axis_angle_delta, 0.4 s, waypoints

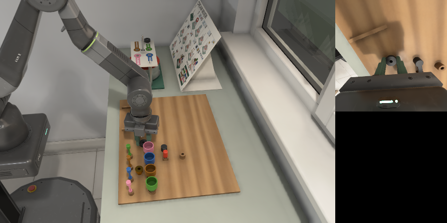R 544 -74 24, 0 1 -100, 96 -26 0, 28. Base. Camera 541 -761 773, 10 74 -66, 99 -12 0

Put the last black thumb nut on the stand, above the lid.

position: 0.0 0.1 4.3; rotation: -0.48 0.30 -0.82 0.8; gripper: 1.8
base: 0.0 0.0 0.0
